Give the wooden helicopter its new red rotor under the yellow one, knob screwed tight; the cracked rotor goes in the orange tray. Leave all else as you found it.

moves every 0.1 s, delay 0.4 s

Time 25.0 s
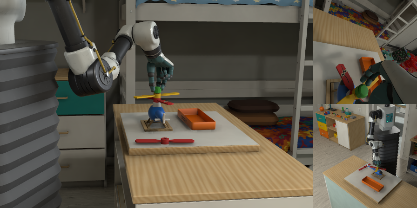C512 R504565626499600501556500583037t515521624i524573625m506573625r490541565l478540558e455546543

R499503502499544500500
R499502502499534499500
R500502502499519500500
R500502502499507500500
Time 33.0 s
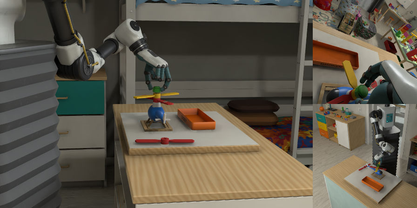C512 R504565626500600500595500469030t515524624i524569625m506569625r490540566l479540559e441540571

Rt501509498i499495499m500494498r500500499l500500499
Rt501519494i498490497m500489496r500500497l500500497
Rt502523492i498488496m500488495
R500502502500498500500t502520494i499490497m499489496r500500497l501500497
R499501502500487500500i499490497r500500497
R499501501500474500500t501518495l501501498
R499502501500461500500t501516495i499491497m500491497r500500497l500500498
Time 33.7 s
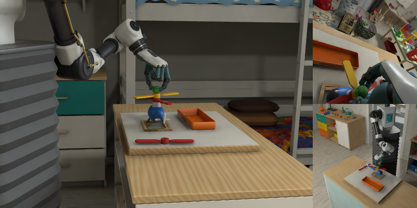C512 R504565626500600500595500469023t515527624i524564625m506565625r490540564l479540558e441540570

R500502501500453500500t500515496i499492498m501492498l500500498
R500502501500449500500t500513497i499493498m501493498r500501497l500500498
R500502501500448500500t499512497i498494498m500494498l500501498
R500502501500448500500t499510498
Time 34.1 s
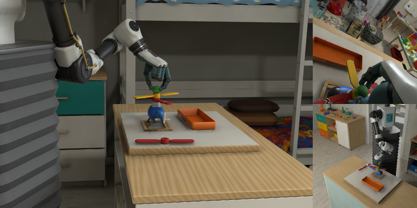C512 R504565626500600500599500488022t516528624i524564625m505564625r490540561l479540555e440542566

R500502501500447500500t499509498i499495499m500495498r500501499l500501499
R500502501500448500500l500501499
R500502501500450501500r499501499
R501502502500449501500t498509498r499501499
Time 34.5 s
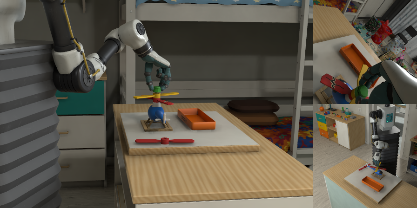C512 R504565626500600500582500557022t516527624i524564625m506565625r490541558l479540552e446546551

R502503502500449501500i499496499r500501499
R502502502500449501500t498508498m500496499r500501499
R503502502499448501500
R503502502499448500500t499508498
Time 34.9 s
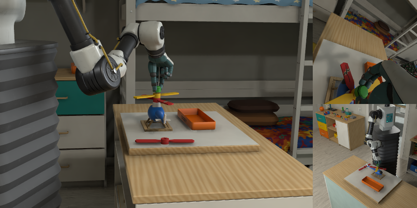C512 R504565625501600500519500598023t516527624i524564625m506565625r490541557l478542551e466542538

R503502502500449500500
R502502502500455501500
R502502502499464501500
R502502503499480500500
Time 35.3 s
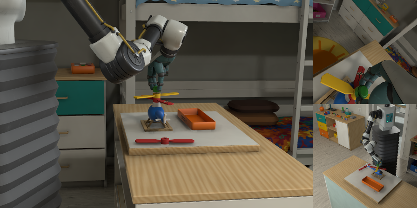C512 R504565626501600500446500584023t515527624i524564625m506565626r490542556l478542551e480533544

R502502503499493500500
hold
hold
R502503503500501500500t499506499i500497499m500497499
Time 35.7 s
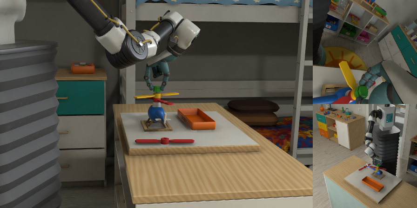C512 R504565626500600501406500534023t515527624i524564625m506565626r490543556l478542551e481527562

R502503503500504500500t500502500i500499500m500499500
R501503502500514500500t500499500i500501500m500501500
R501503502499527500500t500497500i500503500m500503500
R500503501499540500500t500495500i500505500m500505500
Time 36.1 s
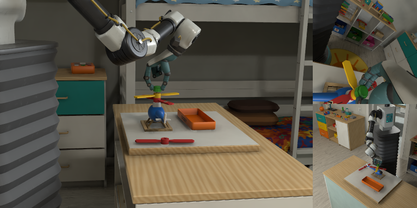C512 R504565626500600500404500528023t515527624i524564625m506565626r490543556l478542551e481525565

R500502501500548500500t500494500i499508500m500508500r500498503l500499501
R499502502501551500500t500497500m500506499r500498506l501498505
R499502503501552500500m500502499r500499505l500499504
R499502503500552500500t500501500i500501500r500500503l500499503
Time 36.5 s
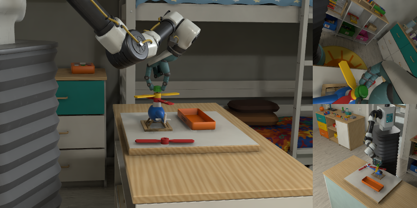C512 R505565626500600500412500547027t515525624i524566626m506567626r490543556l478542551e482528558

R499502504500553500500i500499500m500499500r500500502l501498503
R499502504500553499500r500500502
R499502503500553499500r500500502l501499502
R500503502499552499500r500500502l500500501
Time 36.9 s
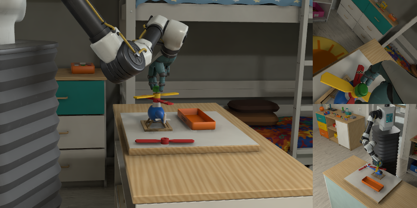C512 R505565625500600500466500594039t515520624i523574626m506574625r490541561l478540555e479535540

R501503502499553499500r500500502l500500501
R501503502499553499500r500500502l500501501
R500503502499553500500
R499503502499553500500l500501501
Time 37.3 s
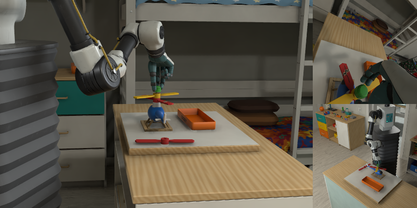C512 R504565626499600500541500591037t515521624i523573626m506573625r490541563l479538558e460544541

R499503502498552500500
R500502502498545500500
R500502503499535500500
R500502502499519500500
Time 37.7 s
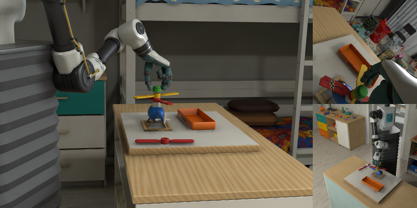C512 R504565626499600501593500537037t515521624i523573626m506573625r490540565l479539559e443546555

R499502502499507500500
hold
hold
R500502502
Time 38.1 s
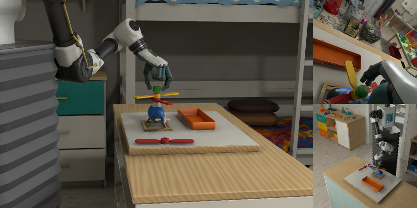C512 R504565626500600501596500473037t515521624i523573626m506573625r490540566l478539559e441540569

hold
Rt500505500i501494500m500496500
hold
R499502502i500494500m500495500
